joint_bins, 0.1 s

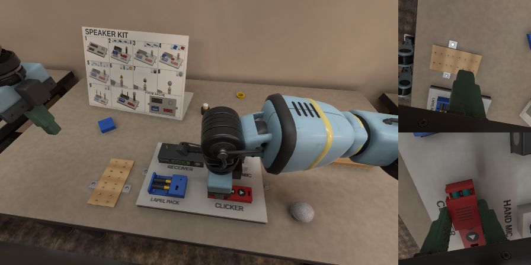R joints 114 15 -92 110 -97 93 5, 400 -19 56, 0 -8 -100, 100 0 0, 35. L joints 132 73 -84 120 102 -103 -41, 414 360 212, 0 0 -100, 100 1 0, 0. Torso joints 363. Base. Camera 207 11 481, 66 9 -75, 13 -99 0

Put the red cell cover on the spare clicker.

127 128 127 128 127 128 128 0 128 128 128 128 128 128 128 0 128 128 128 128
